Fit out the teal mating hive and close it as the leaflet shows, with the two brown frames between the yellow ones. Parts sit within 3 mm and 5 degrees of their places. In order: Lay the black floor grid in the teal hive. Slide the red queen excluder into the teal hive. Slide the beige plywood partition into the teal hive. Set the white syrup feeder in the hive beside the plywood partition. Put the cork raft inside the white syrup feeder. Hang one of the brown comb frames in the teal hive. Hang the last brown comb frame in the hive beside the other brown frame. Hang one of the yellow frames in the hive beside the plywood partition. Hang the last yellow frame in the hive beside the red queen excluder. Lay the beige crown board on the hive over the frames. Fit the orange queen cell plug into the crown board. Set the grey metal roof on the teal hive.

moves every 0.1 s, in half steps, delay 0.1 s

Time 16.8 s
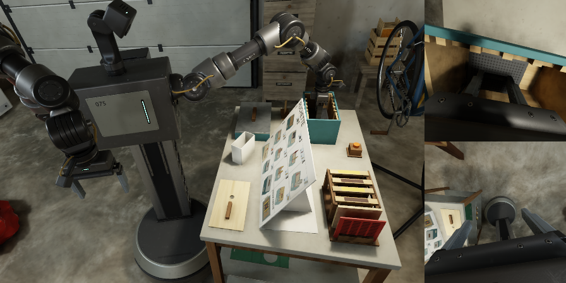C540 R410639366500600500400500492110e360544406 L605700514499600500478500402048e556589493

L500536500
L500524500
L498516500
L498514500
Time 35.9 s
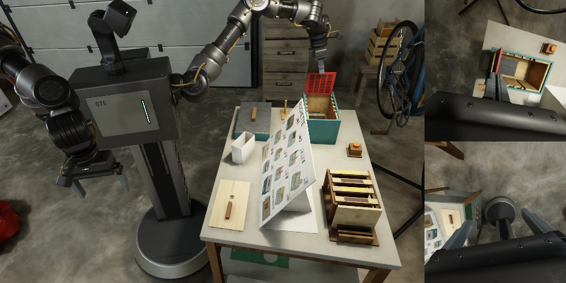C540 R410639366500600500400500492110e360544406 L609654532521598495479499402002e530571522

L500506500
L500512502500500498500
L500512500
hold
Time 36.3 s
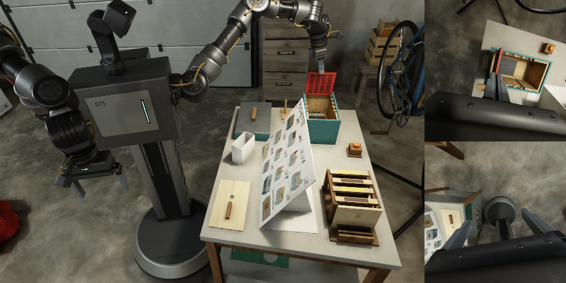C540 R410639366500600500400500492110e360544406 L609654532521598493479498402002e530572522

hold
L498500500
hold
hold
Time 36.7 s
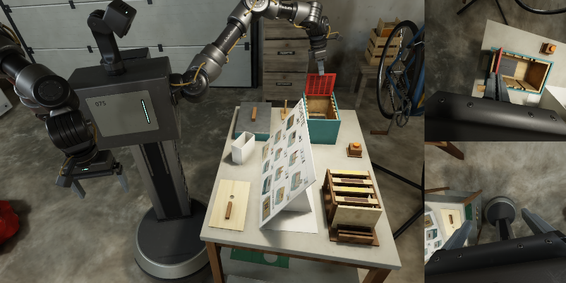C540 R410639366500600500400500492110e360544406 L609656532521598494479498402002e530572523

hold
L500514500
L500534500
L500558498
L500570500
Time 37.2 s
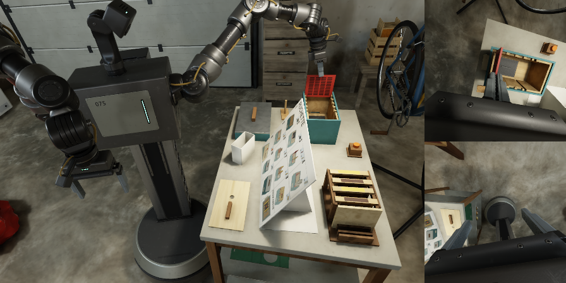C540 R410639366500600500400500492110e360544406 L609658532521598493479498402002e530574524

L498578500
L498578500
L498568500
L498552500
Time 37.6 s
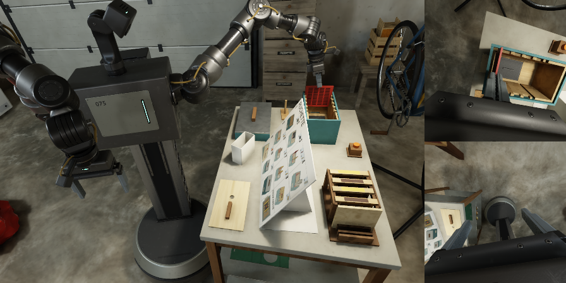C540 R410639366500600500400500492110e360544406 L609673532521598493479498402002e533581527

L498534500
L500522500
L500510500
hold
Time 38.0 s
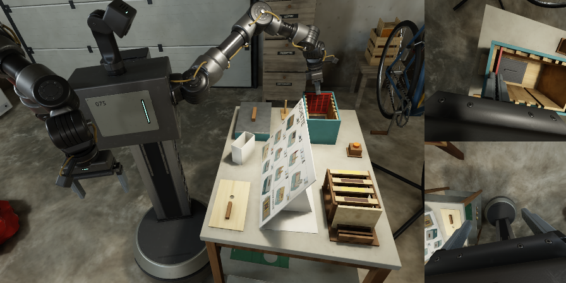C540 R410639366500600500400500492110e360544406 L609681532521598493479498402002e534586529

hold
hold
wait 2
L498500500500500502510
L498500500500500502506
